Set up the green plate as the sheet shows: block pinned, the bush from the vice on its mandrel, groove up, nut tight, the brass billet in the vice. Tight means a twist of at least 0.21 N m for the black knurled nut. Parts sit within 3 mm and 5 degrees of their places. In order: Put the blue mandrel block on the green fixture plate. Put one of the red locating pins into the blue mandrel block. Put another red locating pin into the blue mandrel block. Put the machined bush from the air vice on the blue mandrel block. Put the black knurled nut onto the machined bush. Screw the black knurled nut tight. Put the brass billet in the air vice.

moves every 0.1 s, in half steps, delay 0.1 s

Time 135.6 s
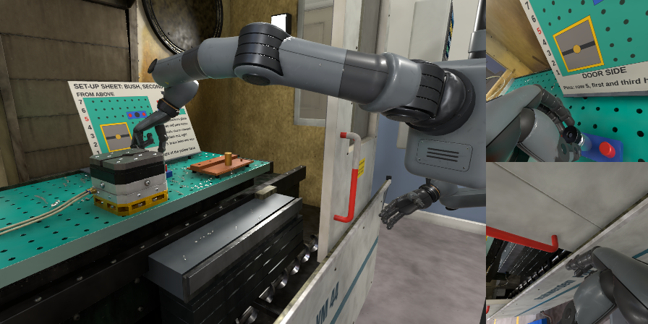C515 R624596455444508418435556551096t517487622i529606623m506607625r482607621e722556417 L431549453500600499597500523024t517475624i525433625m506435624r486457556e508487387

L498504502496412501500
L500504502498446500500i500499500m500498500r500501501
L502504500500480500500t500499500r500501505
Lr500501505
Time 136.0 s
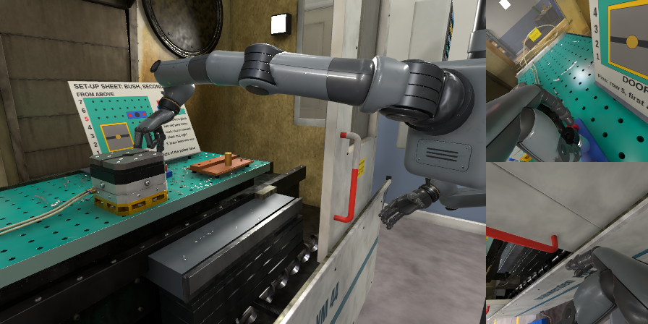C515 R623596455443508418435557551096t517487622i529606623m506607625r482607621e722556417 L430549454500600498566502575027t517476624i525432625m506433624r486458556e510492410

L502500498r500501505
Lt500497500i500504499m500501500r500501506
Li500503499m500501500r500501505
L502500500498500498500t500493498i500504499m500502499r500500502
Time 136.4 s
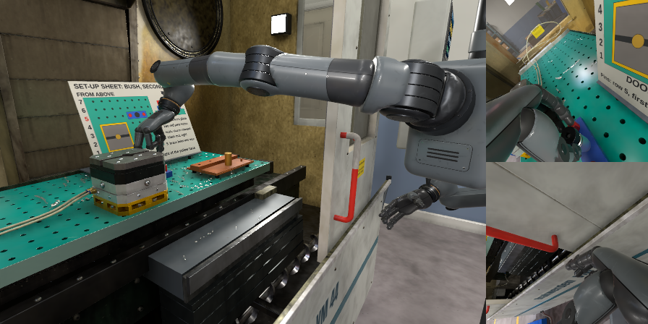C515 R624596455443508418435556551096t517487622i529606623m506607625r482607621e722556417 L431549453500600499564501576026t517475624i525432625m506432624r487460563e510492410

L502500498500502498500t501489497i500505499m500504499r500500498
L500500498500504500500t501485496i499507498m500506498r500500497
L502498498500518500500r500500497
L502498498500538500500i499508498r500500497
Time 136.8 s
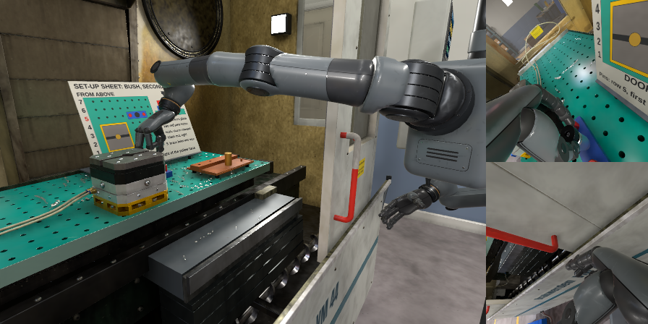C515 R624596455443508418435557551096t517487622i529606623m506607625r482607621e722556417 L431549453500600498566501575020t517472623i525435624m506435623r487460564e510492410

L500498498500570500500r500500497
L500496498502598500500m500505498r500500497
L499496496502612498500t501486496r500500497
L499498496502616498500
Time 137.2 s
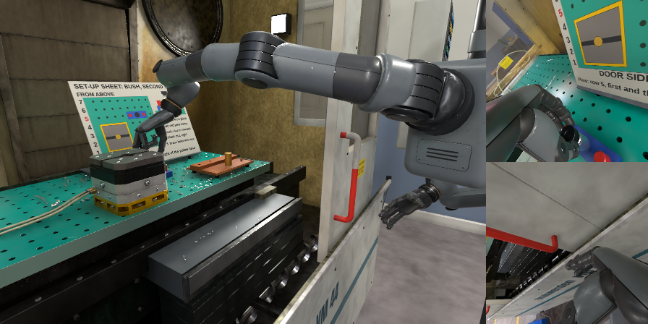C515 R624596455443508418435557551096t517487622i529606623m506607625r482607621e722556417 L431549453500600497593501536020t517471623i525435624m506435623r487460560e508488392

L498498498502600500500
L500498498502576502500m500504499r500499499
L498498498502544502500e503502477
L498498498502518500500
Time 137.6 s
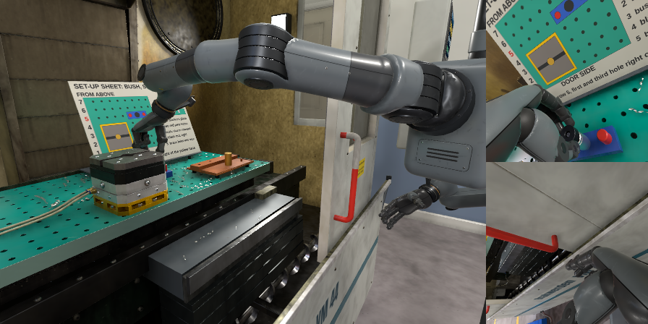C515 R624596455444508418435556551096t517487622i529606623m506607625r482607621e722556417 L431550453500600497595499470019t517471623i525435624m506435623r487460558e508489376

Lr500499499
hold
L498498498500498500500t501489497i499507498r500499499
L498498498500486500500t500495499i500503499m500502499
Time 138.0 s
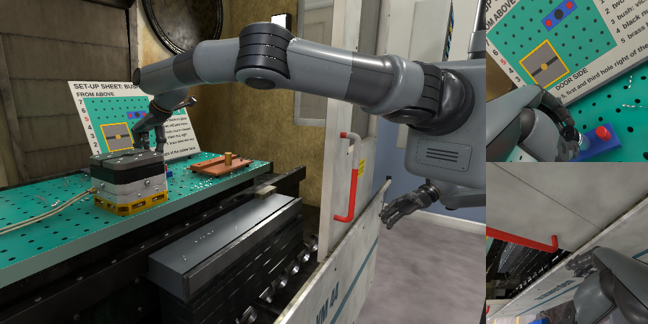C515 R624596455443508418435557551096t517487622i529606623m506607625r482607621e723556417 L431550453500600498590499457019t517471623i525435624m506435624r487458557e509489375

L498498498500470500500t500501500i500499500m500499500r500501501
L500498500500442500500
L500498500500414500500t500501500i500498500m500498500
L503498504498396500500
